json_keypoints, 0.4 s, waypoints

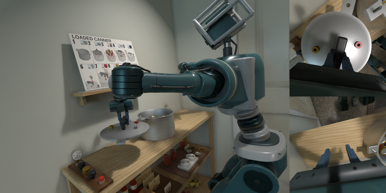R 397 -271 234, -1 0 -100, 0 100 0, 50. L 437 332 182, 12 -11 -99, -74 -67 -1, 24. Base. Camera -151 789 397, 68 -73 -13, -74 -67 -12
{"right": {"points": [398.5, -270.2, 353.5, 396.9, -305.8, 233.7, 396.8, -235.8, 233.3]}, "left": {"points": [423.4, 345.0, 300.0, 421.1, 316.7, 181.3, 453.5, 346.3, 181.8]}, "base": [0.0, 0.0, 0.000]}

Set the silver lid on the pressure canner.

{"right": {"points": [397.9, -270.6, 354.0, 396.5, -306.2, 234.2, 396.4, -236.1, 233.9]}, "left": {"points": [411.1, 284.8, 360.5, 414.7, 264.9, 241.8, 432.1, 274.8, 242.4]}, "base": [-0.1, 0.0, 0.000]}
